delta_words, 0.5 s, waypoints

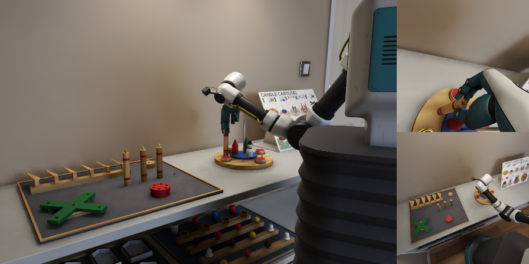R 114 258 1281, 0 100 -1, -1 1 100, 12, tips 15 33 124, 24 60 126, 7 61 125, -9 40 58, -21 40 53. Base. Camera 1205, 0 20 98, 100 0 0

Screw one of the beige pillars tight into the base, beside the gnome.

R right 0 ccw 8 open 6t500497500i500503500m500503500r500500500l500499501 B500501500
